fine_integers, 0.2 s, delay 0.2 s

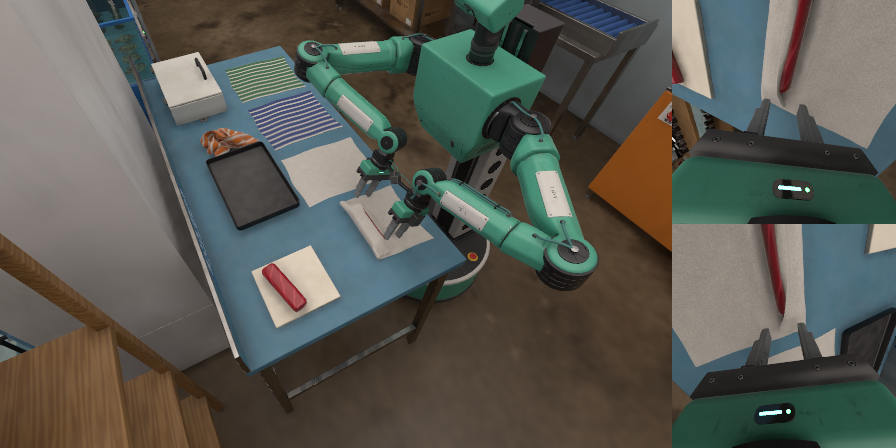R 460 43 62, 44 0 -90, 90 0 44, 40. L 464 231 61, 43 0 -90, -90 0 -43, 41. Base. Camera 909 715 967, -27 -53 -80, -88 47 -1
46018,4343,6190,19663,19740,4521,4017,46365,23103,6067,-19722,19715,-4514,4060,0,0,0

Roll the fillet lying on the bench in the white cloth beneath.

43725,4520,6049,21137,21234,1997,4317,44062,23255,5962,-21233,21231,-2058,4060,-1,-2,1
